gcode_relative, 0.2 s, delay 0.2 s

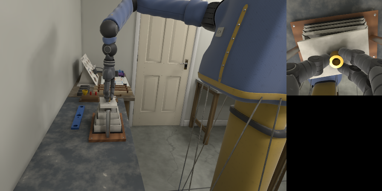R 635 -256 190, 0 1 -100, -21 -98 -1, 12, tips 0 -18 175, 15 17 177, -15 17 177. Camera 671 725 551, -22 -92 -33, -97 20 9

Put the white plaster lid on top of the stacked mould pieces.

G91 G1 X-0.7 Y-0.5 Z-0.2 A0.2 B0.2 C0.2 S0.0
